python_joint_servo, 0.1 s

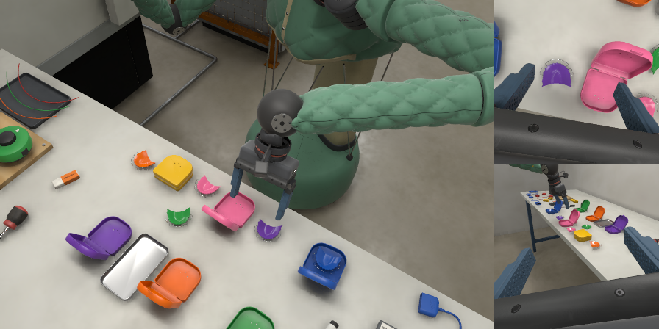R joints 39 19 -16 123 -81 71 -41, 635 -6 245, -3 100 -7, 95 5 29, 110. L joints 45 107 -45 125 -99 73 63, 537 664 106, 30 22 -93, 60 -80 0, 98. Torso joints 501. Camera 753 1113 867, -24 -57 -79, -92 39 1
right.servo_j([0.681, 0.338, -0.283, 2.139, -1.421, 1.234, -0.707])
right.gripper.move(0.110)
left.servo_j([0.789, 1.870, -0.783, 2.178, -1.730, 1.281, 1.091])
left.gripper.move(0.098)
torso.move(0.501)

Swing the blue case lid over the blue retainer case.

right.servo_j([0.682, 0.338, -0.283, 2.138, -1.420, 1.234, -0.707])
left.servo_j([0.814, 1.958, -0.855, 2.129, -1.667, 1.201, 0.990])
